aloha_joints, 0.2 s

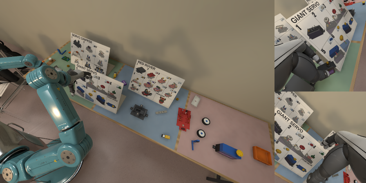R joints 141 48 -79 95 91 -101 47, 516 -252 421, 0 0 -100, 100 0 0, 96, tips 15 -12 123, 21 106 124, 4 106 125. L joints 105 43 -86 96 98 -53 22, 568 93 158, -21 -28 -94, -81 59 0, 7, tips 15 -30 125, 15 -60 126, 6 -44 64. Torso joints 191. Base. Camera 333 -629 949, 49 17 -86, 46 -89 9
[1.827, 0.754, -1.508, 1.683, 1.708, -0.929, 0.387, 0.08, 0.015, -0.030, 0.125, 0.015, -0.060, 0.126, 0.006, -0.044, 0.064, 2.455, 0.838, -1.371, 1.651, 1.587, -1.770, 0.814, 1.00, 0.015, -0.012, 0.123, 0.021, 0.106, 0.124, 0.004, 0.106, 0.125, 0.191, 0.000, 0.000, 0.000]

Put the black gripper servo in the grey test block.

[1.931, 0.670, -1.522, 1.705, 1.585, -0.964, 0.709, 0.00, 0.016, -0.038, 0.123, 0.017, -0.052, 0.123, 0.006, -0.044, 0.064, 2.454, 0.839, -1.371, 1.652, 1.587, -1.770, 0.814, 1.00, 0.015, -0.012, 0.123, 0.021, 0.106, 0.124, 0.004, 0.106, 0.125, 0.192, 0.000, 0.000, 0.000]
